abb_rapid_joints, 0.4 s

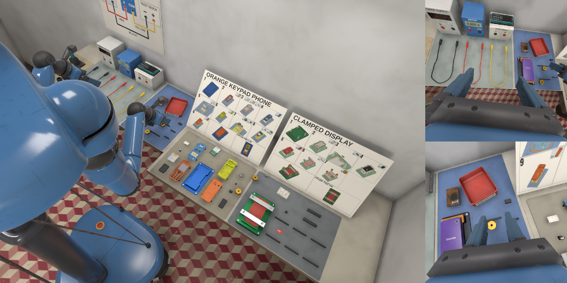R joints -35 9 91 -27 -69 -138, 561 6 872, 64 -6 -76, -9 -100 1, 39. L joints 29 -5 138 22 -98 154, 452 329 1029, 64 -7 -77, -11 -99 0, 94. Torso joints 713. Base. Camera -91 -599 1879, 54 27 -80, 54 -84 8
T_ROB_R: MoveAbsJ [-34.9,8.9,91.0,-26.6,-69.3,-137.7], vmax, fine, tool0;
T_ROB_R: g_MoveTo 39.3;
T_ROB_L: MoveAbsJ [29.4,-5.2,137.7,22.3,-97.6,154.4], vmax, fine, tool0;
T_ROB_L: g_MoveTo 94.0;
Set_torso [712.9];
Set_base [0.0,0.0,0.0];

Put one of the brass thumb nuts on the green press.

T_ROB_R: MoveAbsJ [-34.3,8.6,88.8,-22.7,-62.1,-144.2], vmax, fine, tool0;
Set_base [0.0,0.1,0.0];
